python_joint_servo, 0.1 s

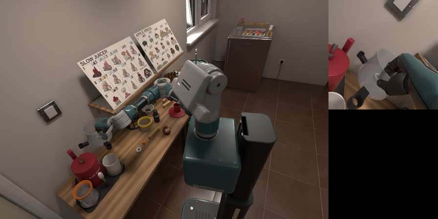R joints 84 45 -86 116 29 -83 82, 608 -113 1010, 35 -7 -93, 92 -15 36, 0, tips 18 44 124, 19 58 125, 6 53 125, -12 54 120, -27 64 109. Torso joints 671. Base. Camera 47 386 1661, 26 -73 -63, -96 -25 -12
arm.servo_j([1.472, 0.786, -1.498, 2.026, 0.506, -1.450, 1.438])
arm.gripper.move(0.000)
arm.move_thumb(0.018, 0.044, 0.124)
arm.move_index(0.019, 0.058, 0.125)
arm.move_middle(0.006, 0.053, 0.125)
arm.move_ring(-0.012, 0.054, 0.120)
arm.move_little(-0.027, 0.064, 0.109)
torso.move(0.671)
base.move(0.000, 0.000, 0.000)

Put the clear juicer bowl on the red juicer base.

arm.servo_j([1.537, 0.796, -1.474, 2.000, 0.612, -1.300, 1.297])
arm.move_thumb(0.018, 0.078, 0.104)
arm.move_index(0.020, 0.035, 0.115)
arm.move_middle(0.005, 0.041, 0.118)
arm.move_ring(-0.012, 0.052, 0.119)
torso.move(0.668)
